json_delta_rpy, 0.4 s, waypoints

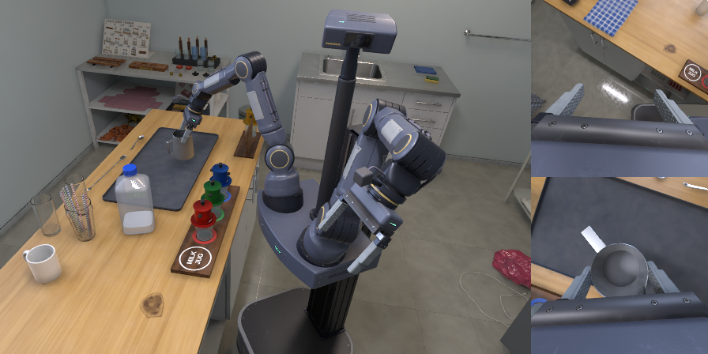R 335 -598 172, 42 -6 -91, -14 -99 0, 83. L 275 459 469, 56 -4 -83, -8 -100 0, 110. Base. Camera 656 872 992, -37 -73 -57, -91 41 6

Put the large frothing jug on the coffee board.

{"right": {"position": {"x": -1.7, "y": -1.0, "z": 0.6}, "rotation": {"roll": 0.4, "pitch": -0.1, "yaw": -0.1}, "grip": 0.71}, "left": {"position": {"x": -0.9, "y": -0.2, "z": 0.3}, "rotation": {"roll": 0.0, "pitch": 0.1, "yaw": 0.0}}, "base": {"forward": 26.5, "left": 19.2, "turn_left": -1.7}}
